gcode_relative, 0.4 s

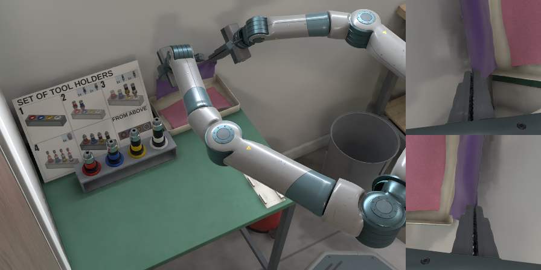R 898 -27 169, 62 15 -77, 78 -21 58, 3. L 952 172 165, 56 -15 -81, -79 21 -58, 3. Base. Camera -51 960 1366, 46 -45 -77, -70 -72 1

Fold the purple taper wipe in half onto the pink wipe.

T1 G91 G1 X-13.8 Y3.5 Z-47.8 A-0.1 B-0.3 C0.0 S5.7
T2 G91 G1 X-14.4 Y3.8 Z-47.8 A-0.1 B-0.4 C0.1 S5.8
